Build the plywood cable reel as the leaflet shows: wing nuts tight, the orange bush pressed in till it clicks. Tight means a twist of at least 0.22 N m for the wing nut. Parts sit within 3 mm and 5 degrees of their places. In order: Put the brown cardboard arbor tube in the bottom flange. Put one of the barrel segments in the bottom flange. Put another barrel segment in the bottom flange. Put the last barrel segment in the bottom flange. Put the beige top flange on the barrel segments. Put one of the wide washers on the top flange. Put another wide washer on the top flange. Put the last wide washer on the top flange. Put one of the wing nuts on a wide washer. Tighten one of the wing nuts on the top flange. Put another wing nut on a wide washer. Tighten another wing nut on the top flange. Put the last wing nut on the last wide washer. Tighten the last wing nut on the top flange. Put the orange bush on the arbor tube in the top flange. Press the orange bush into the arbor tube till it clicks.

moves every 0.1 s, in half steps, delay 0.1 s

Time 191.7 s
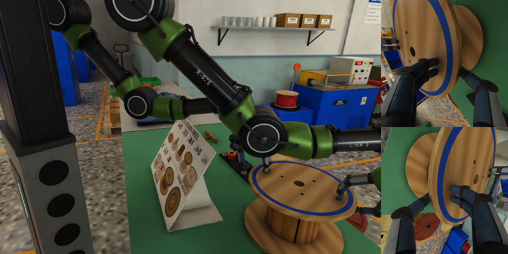C521 R611607386449576541440435547028t500473645i512518646m488518646e542553381 L562607425551576460440565547029t500528645i512481646m488481646e458558455

R498510501 L497512499
R496512501 L496512501
R496512501 L496512501
R496512501 L496512501
R496512499 L496512499
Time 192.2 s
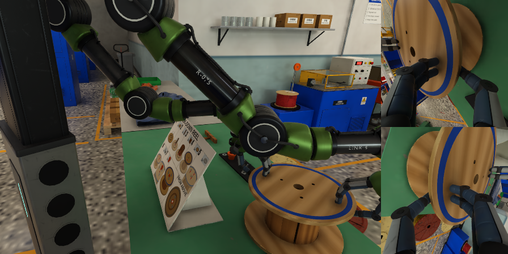C521 R611610387449576540440435547028t500473645i512518646m488518646e542553381 L562610425552576460440565547029t500528645i512481646m488481646e458558455

R496512499 L496512499
R497512499 L496512499
R498512501 L497512499
R498510501 L498512501
R496508501 L496508501
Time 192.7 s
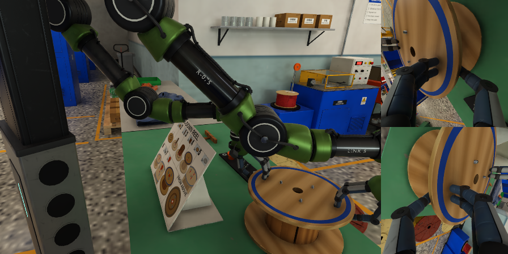C521 R611613386449576541440435547028t500473645i512518646m488518646e542553381 L562613425552576460440565547029t500528645i512481646m488481646e458558455

L496504501
hold
hold
R498496501 L496496501
hold
hold
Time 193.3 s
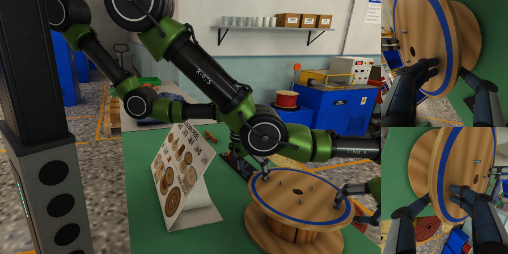C521 R611614386449576541440435547028t500473645i512518646m488518646e543553381 L562614425552576460440565547029t500528645i512481646m488481646e458558455

hold
R496496499
R496498499500500500500t500508498i500496499m500496499 L497498499500500500500t500493499i500505499m500505499
Rt500501500i500499500m500499500 Lt500499500i500501500m500501500
Rt500499500i500501500m500502500 Lt500501500i500498500m500498500
Rt500497500i500503500m500503500 Lt500502500i500497500m500497500
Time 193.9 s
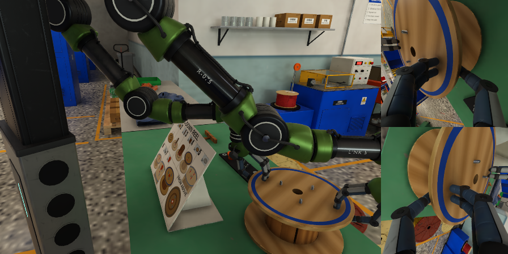C521 R611614387448575541441434546029t500472645i512518646m488518647e543552381 L562614425552575460441566546030t500529645i512481646m488481646e458558455

Rt500496500i500505500m500505500 Lt500503500i500495500m500495500
Rt500493500i500511500m500510500 Lt500506499i500490500m500490500
Ri500510500m500510500 L496498501t500506499i500491500m500491500
Rt500498500i500508500m500508500 L496498501t500504500
Rt500502500 Lt500499500i500496500m500496500
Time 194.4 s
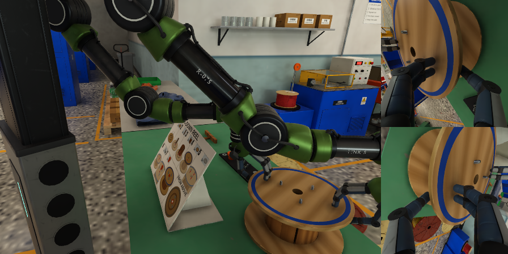C521 R611614386449576541440435546044t500465645i512527646m488527647e543552381 L562614425551576460440565547044t500535645i512473646m488473646e458558455

Rt500503500 Lt500496501
R505498494 L489498505
R521500481 L472500519
R533484471 L459488530
R536452468 L455456531
